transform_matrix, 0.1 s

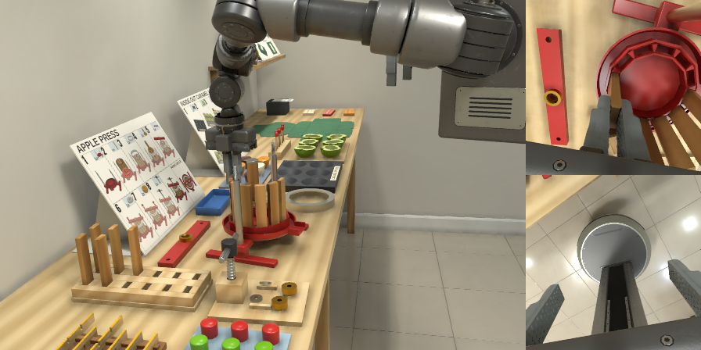R 281 -60 365, 0 0 -100, 0 -100 0, 110. L 587 213 156, 0 0 -100, -99 -14 0, 9. Base. Camera -88 1142 511, 51 -81 -29, -85 -53 -5
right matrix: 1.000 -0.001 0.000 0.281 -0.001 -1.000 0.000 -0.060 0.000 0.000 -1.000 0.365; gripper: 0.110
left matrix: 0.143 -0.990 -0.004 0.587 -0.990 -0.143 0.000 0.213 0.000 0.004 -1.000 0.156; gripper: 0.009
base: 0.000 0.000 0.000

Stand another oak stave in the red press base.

left matrix: 0.142 -0.990 -0.003 0.587 -0.990 -0.142 0.000 0.213 0.000 0.003 -1.000 0.154; gripper: 0.024
